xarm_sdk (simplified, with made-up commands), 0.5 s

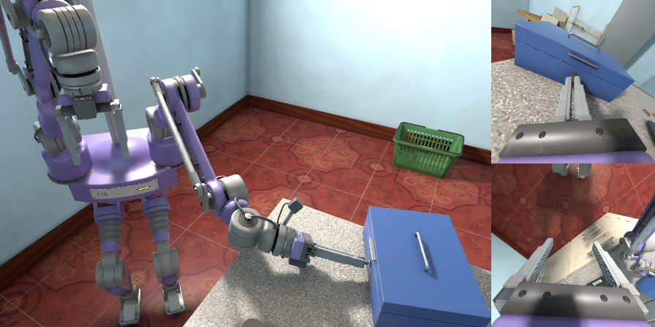R 453 40 1103, 0 0 -100, 0 100 0, 80. L 679 510 906, 43 88 -19, 82 -29 50, 4. Camera 1103 164 1486, -80 21 -56, 25 97 0
right.set_servo_cartesian([453.2, 39.7, 1102.7, 180.0, 0.0, 180.0])
right.set_gripper_position(850)
left.set_servo_cartesian([679.0, 510.1, 905.5, 110.7, -57.8, 136.4])
left.set_gripper_position(42)

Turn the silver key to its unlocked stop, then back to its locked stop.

right.set_servo_cartesian([453.3, 39.9, 1102.6, 180.0, 0.0, 180.0])
left.set_servo_cartesian([678.4, 511.4, 904.6, 197.0, -78.6, 46.8])
left.set_gripper_position(195)
